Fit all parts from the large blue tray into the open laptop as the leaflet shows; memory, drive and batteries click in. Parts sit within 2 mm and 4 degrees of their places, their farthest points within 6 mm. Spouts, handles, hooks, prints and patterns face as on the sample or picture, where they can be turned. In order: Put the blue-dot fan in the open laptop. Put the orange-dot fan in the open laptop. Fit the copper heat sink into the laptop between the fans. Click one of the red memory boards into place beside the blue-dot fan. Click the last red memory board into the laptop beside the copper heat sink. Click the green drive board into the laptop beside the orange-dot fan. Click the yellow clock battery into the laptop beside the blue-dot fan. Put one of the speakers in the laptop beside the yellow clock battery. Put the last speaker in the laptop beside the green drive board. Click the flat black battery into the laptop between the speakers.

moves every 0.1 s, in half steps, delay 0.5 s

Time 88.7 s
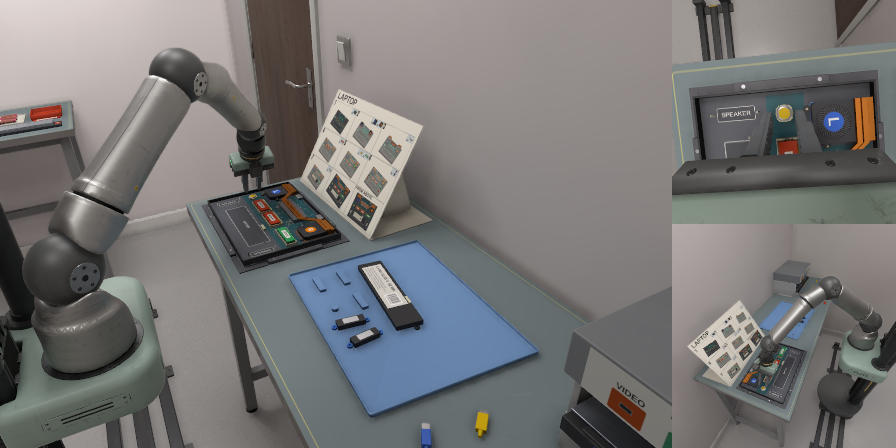C529 R434649572486592535591499541026e425545475

R558492387499552494500
R558494387500552498500
R558496387501550502500
R558498387502548507500
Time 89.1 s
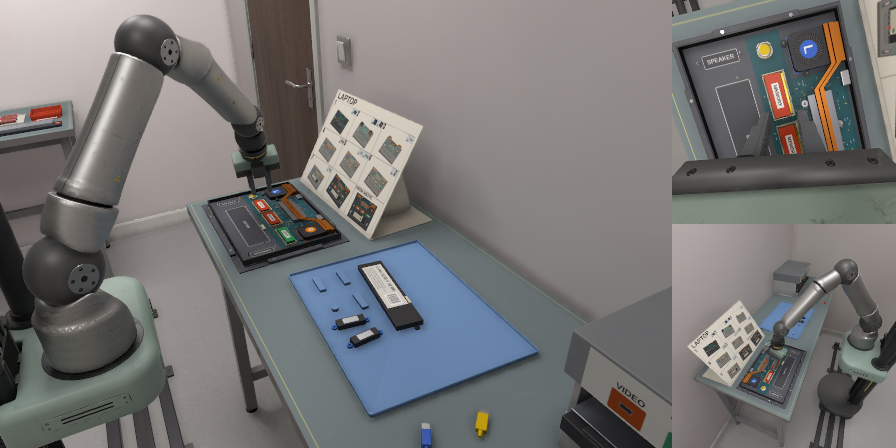C529 R444643551502594533597491522031e418533464

R558500387502548509500
R558502387502550507500
R558504388502550507500e499490471
R556504388502548507500e504494474
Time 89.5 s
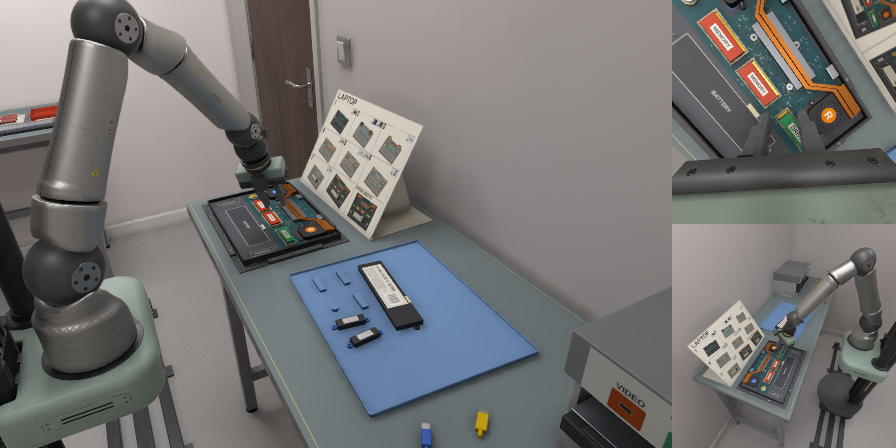C529 R457641525519594529598485484031e410524453

R556506388502548507500e512496474
R558508387505550505500e518498478
R558512387503548503500
R558514388502544500500
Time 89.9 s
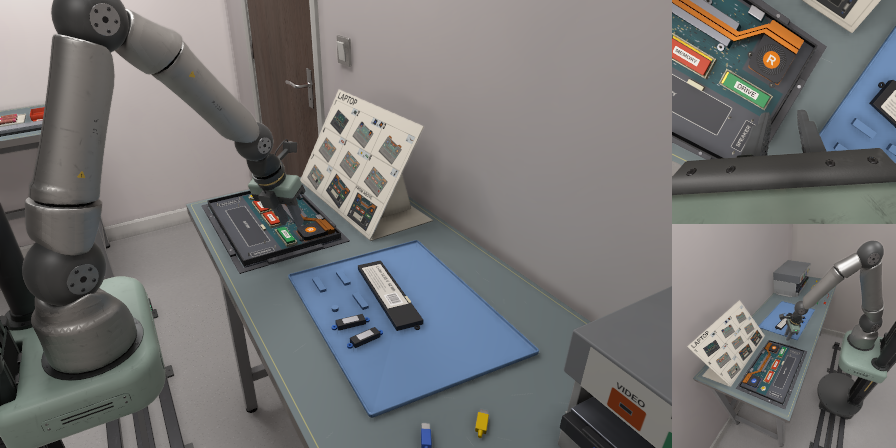C529 R469641500524594523585491448031e410520443

R556518388502538499500
R555524392503530497500
R551530399503520497500
R539536425501510496500
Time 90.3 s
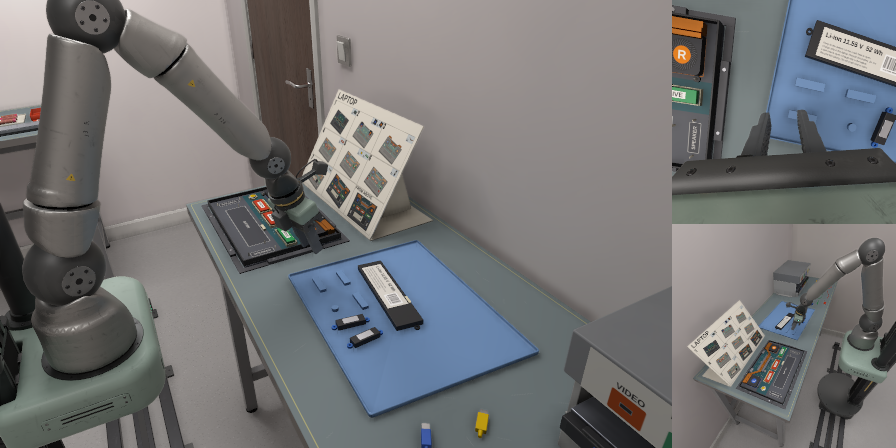C529 R482642474526595517559498420031e412519437

R524536452500504498500
R510524478
hold
hold
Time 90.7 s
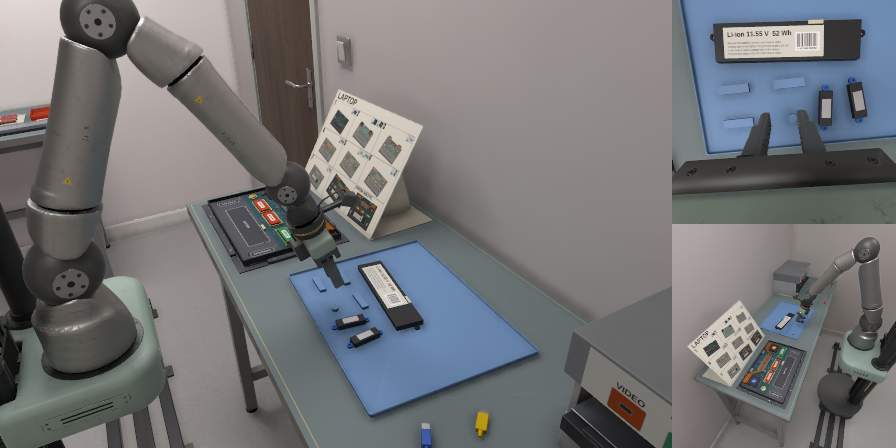C529 R495647446531594510532500405031e423521430

hold
R502518500
R502534500500502500500
R500532500
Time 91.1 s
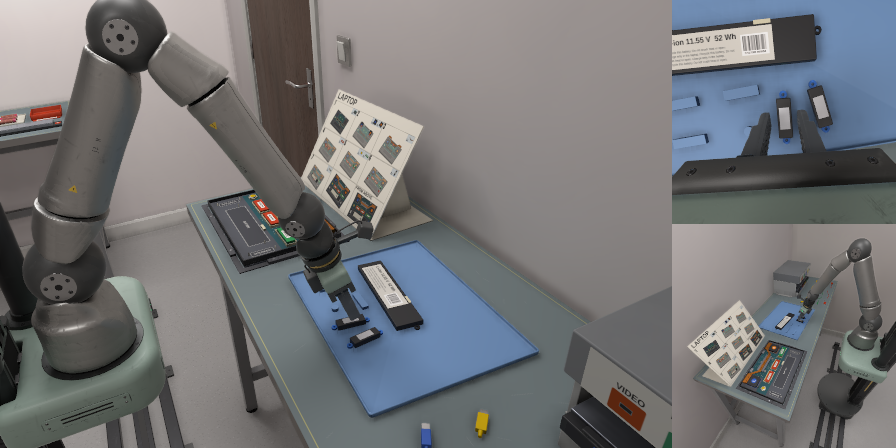C529 R499654437533594510529500404031e429524425

R498520501
hold
hold
R500500500
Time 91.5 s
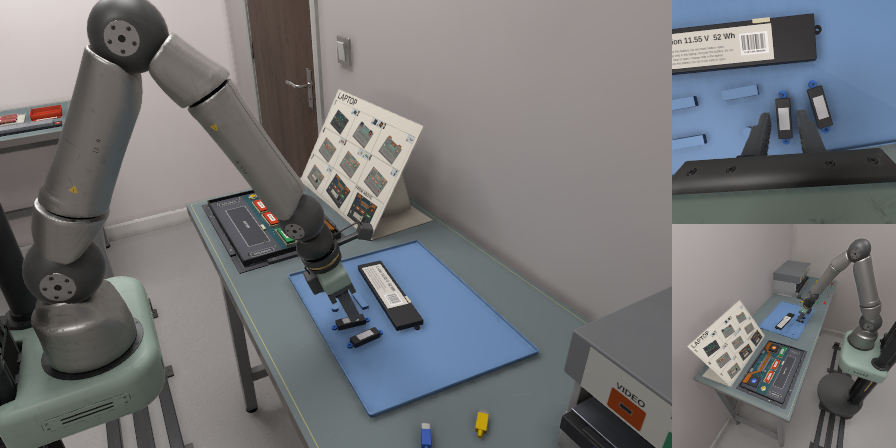C529 R499656437533594510529500404031e433526425

R500500500500500500482
hold
R500500500
hold
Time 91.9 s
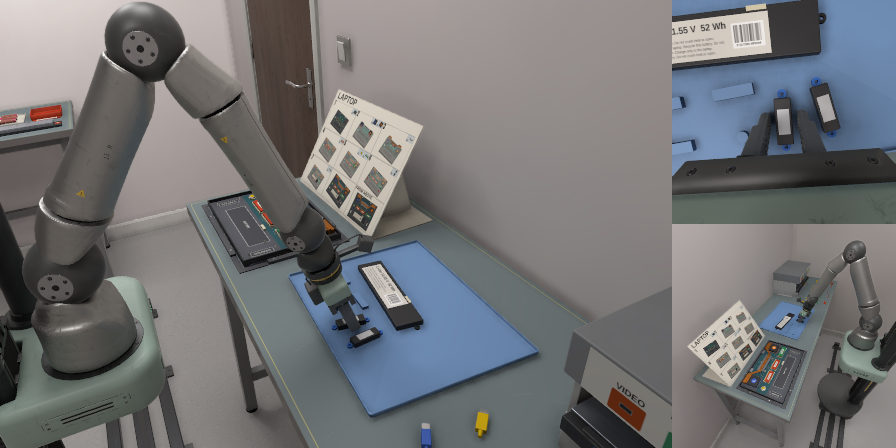C529 R499660437533594509528500404031e435527424

R500500500500500500492
R500500500
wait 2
R497482503
R493462511
R480446532
R464442555
R451448577500498500500
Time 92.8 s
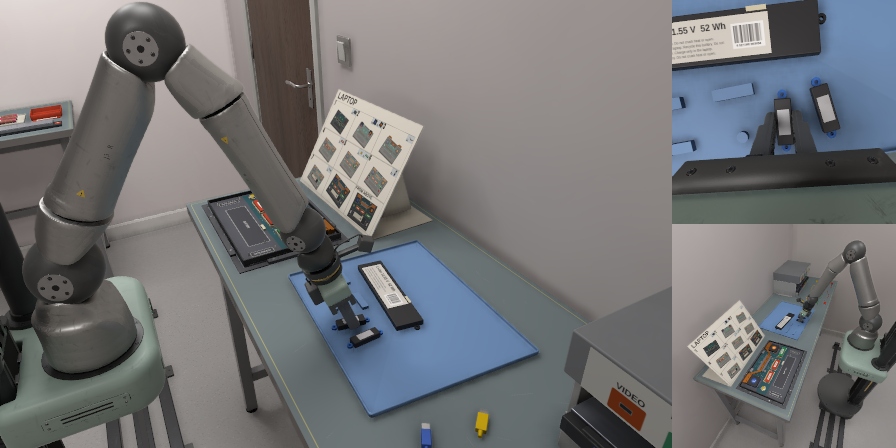C529 R499660437533594509528500404019e435527424

R444458587e430480526
R438470594500496500500e437486522
R437474600500496500500e442492525
R434480603500496500500
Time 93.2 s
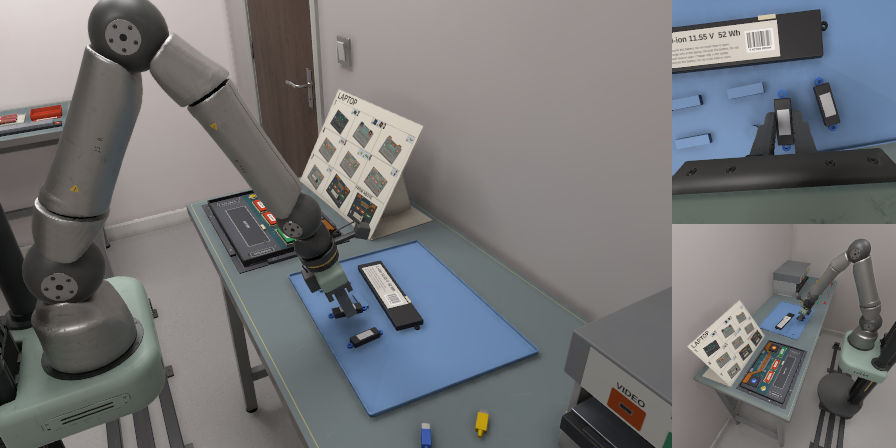C529 R496651442533594510528500404019e422521431

R434484603500496500500
R434488603500496500500
R433490605502496500500
R431494605502496500500
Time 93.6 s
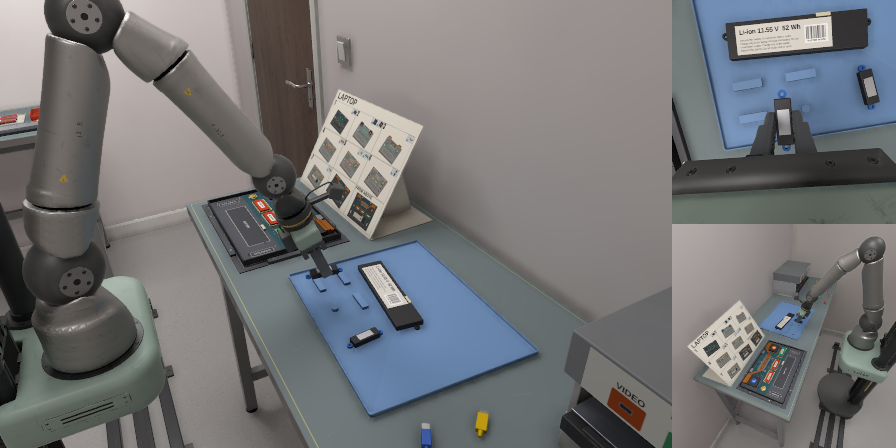C529 R484642462533594510530500405019e408518437

R434496603500496500500
R434498603500496500500
R432500601500494500500
R432502601
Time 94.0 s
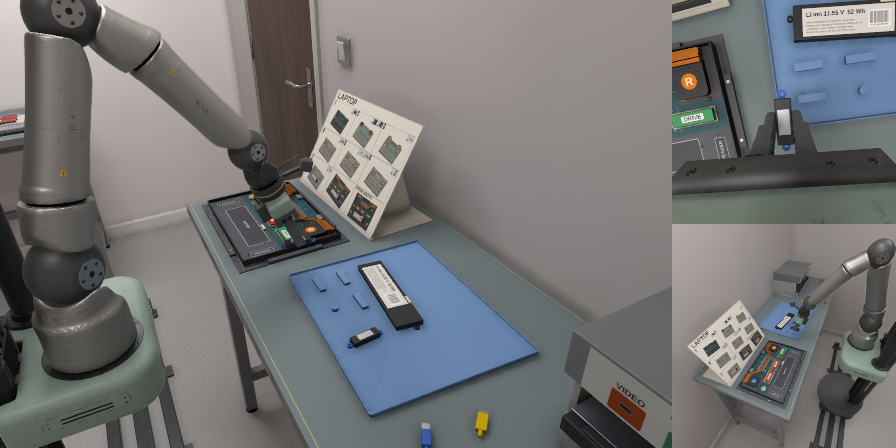C529 R470639485533594511533499406019e398518444

R434506603502496500500
R434508603502494500500
R434510601
R434512601500496500500
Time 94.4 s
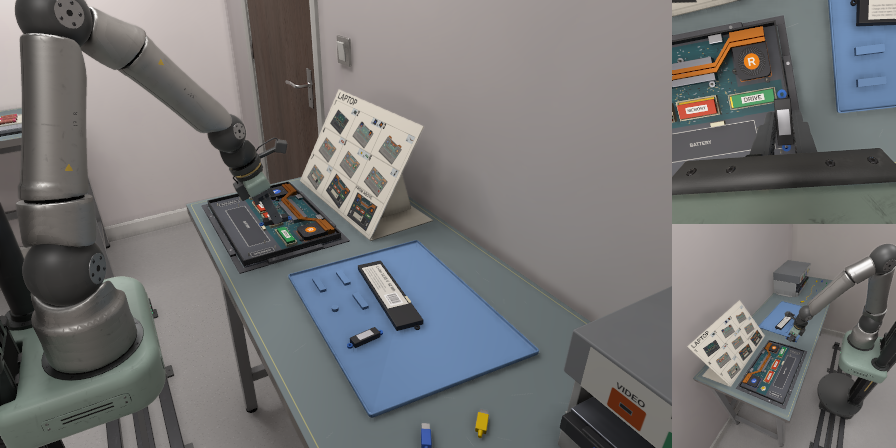C529 R455638509532594512536499407019e391521454

R434516601500494500500
R435522599e467548560
R437528598502496500500e467554562
R441534593
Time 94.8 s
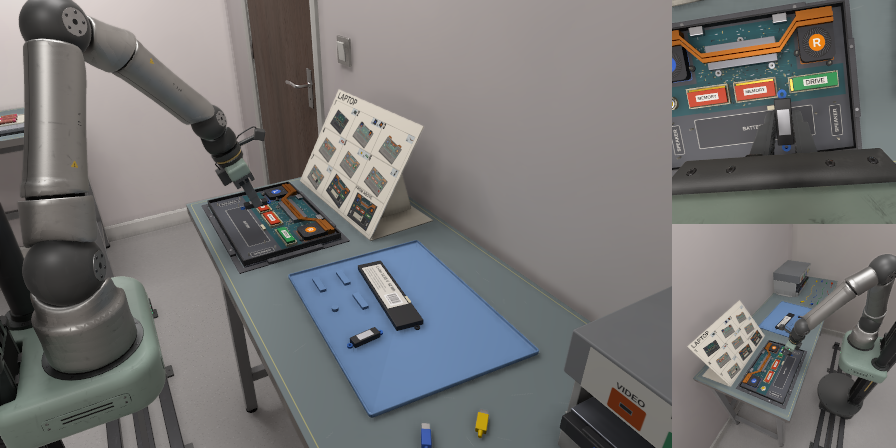C529 R441639532532594513539500408019e385528466

R450542580
R464546555
R480542530
R493526511
